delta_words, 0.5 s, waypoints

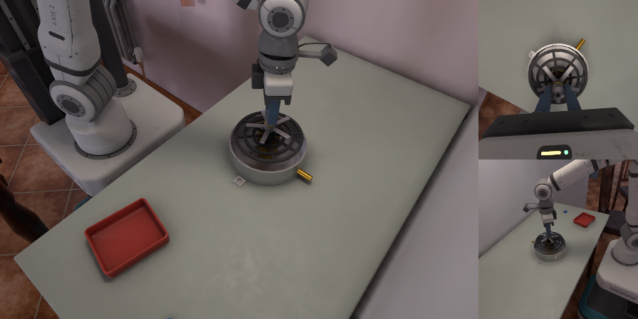R 72 466 488, 0 100 -1, 2 -1 -100, 26. Camera 604, 1 79 62, 100 -1 0

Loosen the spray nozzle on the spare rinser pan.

R up 1 ccw 40 close 26
